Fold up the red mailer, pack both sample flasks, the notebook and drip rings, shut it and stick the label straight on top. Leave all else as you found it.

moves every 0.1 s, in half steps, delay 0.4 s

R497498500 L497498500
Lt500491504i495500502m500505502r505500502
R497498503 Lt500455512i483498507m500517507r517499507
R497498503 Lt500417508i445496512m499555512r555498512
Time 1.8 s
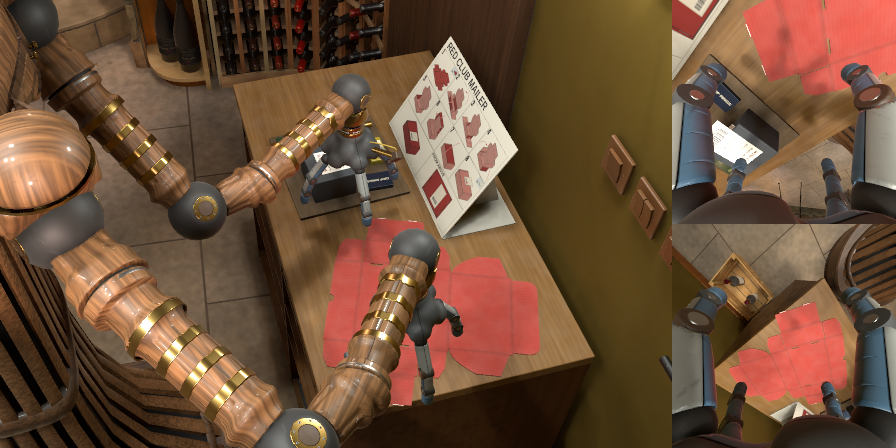C550 R526824453500600500466500594195t500390679i609500679m500609679r391500679e482734361 L503846575500600500534500406195t500610679i610500679m500390679r390500679e429782501

L497500503t500392487i433495509m499567509r567497509
Lt500408472i437497502m499563502r563497502
Li465498498m500536498r536498498
Lt500480487i493499500m500506500r507499500
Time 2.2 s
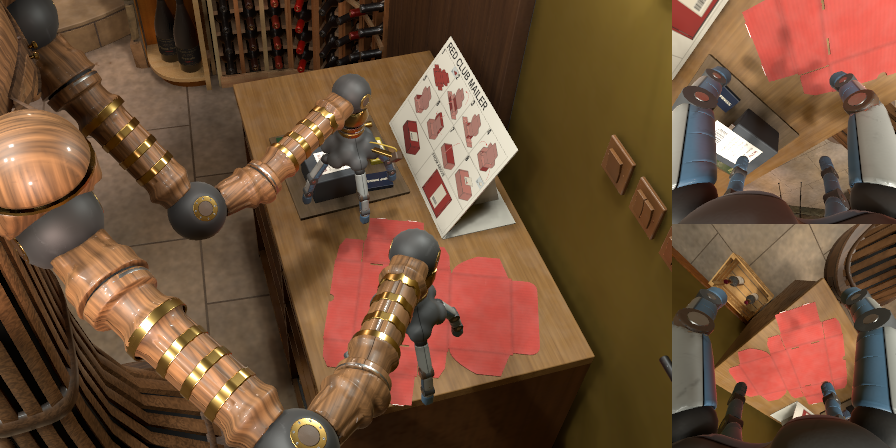C550 R526824453500600500466500594195t500390679i609500679m500609679r391500679e482734361 L503846575500600500534500406163t500583688i600499683m500400683r400500683e429782501

Lt500494495i500500499m500499500r499500500
Lt500505504i495502491m500505491r504502490
Lt500510507i492504468m501508468r508503469
Lt500522514i498505451m501503450r500503449
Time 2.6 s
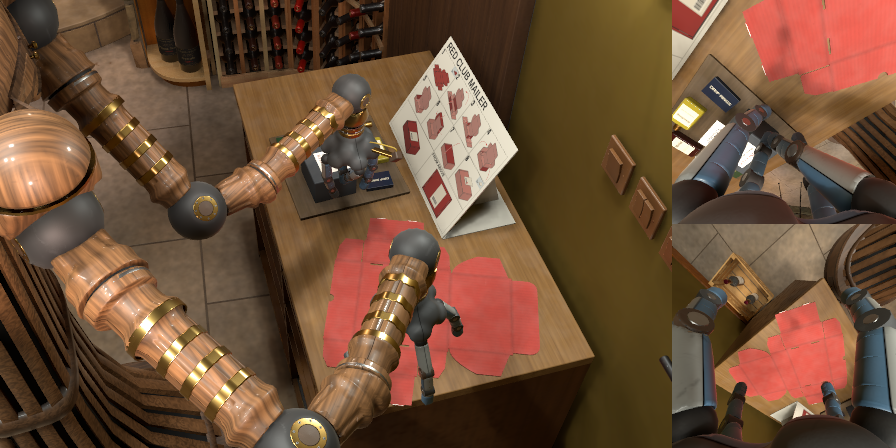C550 R526824453500600500466500594195t500390679i609500679m500609679r391500679e482734361 L503846575500600500534500406000t500477665i534495689m499467689r467496689e429782501

Lt500519512i506503457m501496453r493502455
Lt500526516i510502474m501502467r490501474
Lt500511505m500497485r495500491
Lt500504501i504500496r497500497
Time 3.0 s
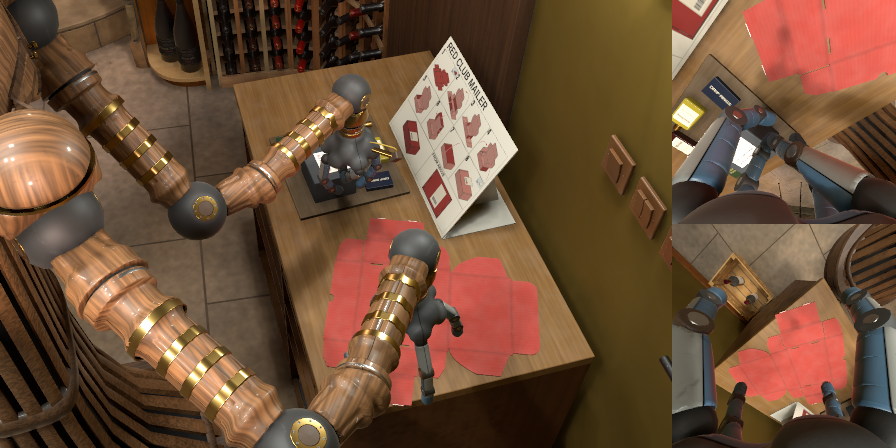C550 R526824453500600500466500594195t500390679i609500679m500609679r391500679e482734361 L503846575500600500534500406000t500477665i524498670m499468675r476499670e429782501

Lt500502501i502500498m500499496
Rt500509504i495500502m500495502r505500502 Lt500501501
Rt500544512i477502509m500477509r523501509
Rt500583508i450504512m499450512r550502512
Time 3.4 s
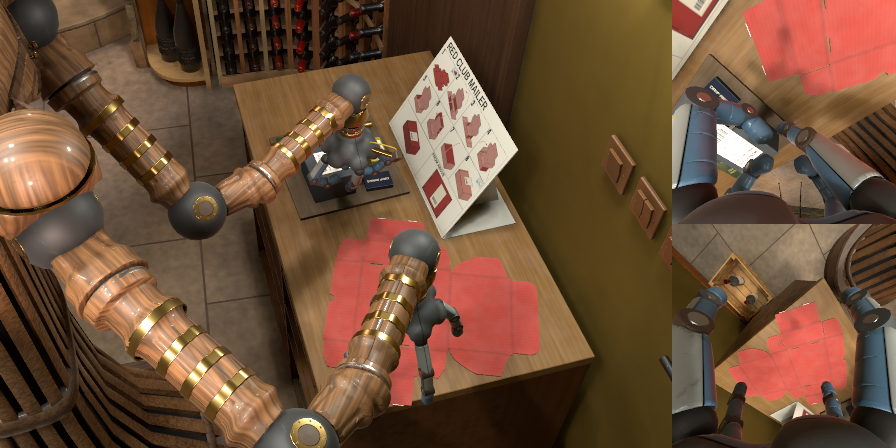C550 R526824453500600500466500594195t500390679i609500679m500609679r391500679e482734361 L503846575500600500534500406013t500499677i533500634m500466635r467500633e429782501

Rt500608487i440505509m499440510r560503510
Rt500592472i444503503m499444503r556503503
Rt500553475i467502499m500467499r533502499
Rt500520487i491501500m500489499r512501499
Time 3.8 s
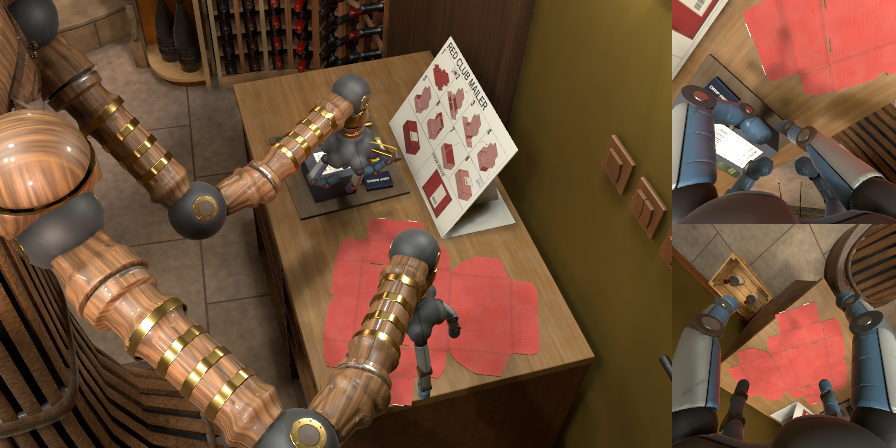C550 R526824453500600500466500594161t500417688i598501684m500598684r402500684e482734361 L503846575500600500534500406015t500500679i534500632m500466632r466500632e429782501

Rt500506495i499500499m500498499r502500499
Rt500496503i494498490m500494490r509499490
Rt500489508i489496469m501491469r509497468
Rt500483511i497495448m501498448r505497449
